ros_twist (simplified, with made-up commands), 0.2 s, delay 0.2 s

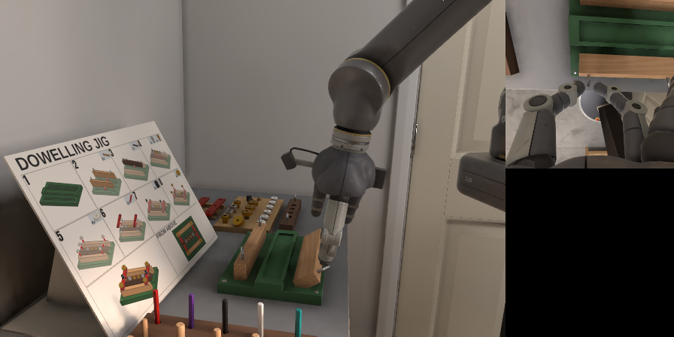R 479 34 950, 11 -9 -99, -40 -91 3, 14, tips 0 -20 176, 30 125 157, 0 17 178, -30 124 157. Base. Camera 743 673 1243, -20 -95 -23, -98 20 2

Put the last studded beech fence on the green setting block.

twist: {linear: {x: -0.001, y: 0.000, z: -0.061}, angular: {x: 0.00, y: 0.00, z: 0.00}}
gripper: {position: 0.015}
thumb: {thumb_x: 0.000, thumb_y: 0.000, thumb_z: 0.000}
index: {index_x: 0.000, index_y: 0.000, index_z: 0.000}
middle: {middle_x: 0.000, middle_y: 0.000, middle_z: 0.000}
ring: {ring_x: 0.000, ring_y: 0.000, ring_z: 0.000}
cmd_vel: {linear: {x: 0.000, y: 0.000}, angular: {z: 0.00}}
